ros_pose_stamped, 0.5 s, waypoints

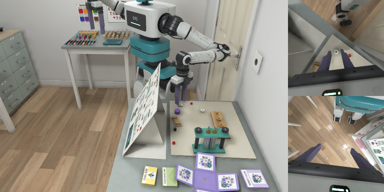R 354 -117 1167, 0 0 -100, 0 100 0, 128. L 167 436 844, 0 0 -100, -100 -4 0, 40. Base. Camera 925 1124 1539, -49 -68 -55, -80 61 -3
right_pose: {position: {x: 0.3543, y: -0.1169, z: 1.1667}, orientation: {x: 0.000, y: 1.000, z: 0.001, w: 0.000}}
right_gripper: {position: 0.1280}
left_pose: {position: {x: 0.1672, y: 0.4355, z: 0.8443}, orientation: {x: 0.722, y: -0.691, z: 0.000, w: 0.000}}
left_gripper: {position: 0.0398}
base: {forward: 0.0000, left: 0.0000, turn_left: 0.000}

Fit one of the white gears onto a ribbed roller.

left_pose: {position: {x: 0.1672, y: 0.4376, z: 0.8228}, orientation: {x: 0.722, y: -0.691, z: 0.000, w: 0.000}}
base: {forward: 0.0001, left: 0.0000, turn_left: 0.000}
